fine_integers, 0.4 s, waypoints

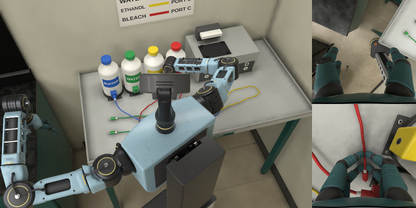R 444 -348 17, 1 1 -100, 98 -21 1, 1, tips 18 -7 133, 19 10 133, -19 13 132, -19 -8 132. L 408 367 316, 0 0 -100, 0 -100 0, 112, tips 19 66 131, 19 -66 131, -19 -66 131, -19 66 131. Base. Camera -389 349 1325, 50 -35 -79, -62 -79 -4
44380,-34807,1660,24434,19746,128,71,1850,-699,13293,1857,993,13299,-1857,1268,13194,-1857,-801,13197,40846,36651,31614,-31414,0,20,11170,1857,6611,13104,1857,-6610,13103,-1857,-6610,13103,-1857,6613,13102,0,0,0

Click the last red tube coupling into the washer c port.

42674,-32349,1927,24612,19534,111,54,1847,1492,12012,1857,-2167,11334,-1857,-1611,11505,-1857,2111,11406,40967,36573,31605,-31414,1,19,11170,1857,6611,13104,1857,-6610,13103,-1857,-6610,13103,-1857,6615,13101,7,3,0
